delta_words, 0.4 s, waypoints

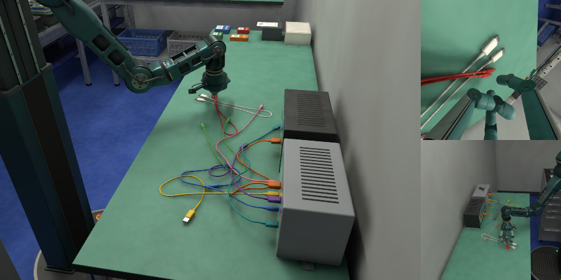R 15 597 1242, 4 69 72, 4 -72 69, 32, tips 0 30 107, 18 11 153, -19 11 153. Base. Camera 1488, -1 56 83, 100 1 0

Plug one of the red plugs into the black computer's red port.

R left 4 down 24 away 2 cw 2 open 1t500500500i500500500m500500500 B500500500
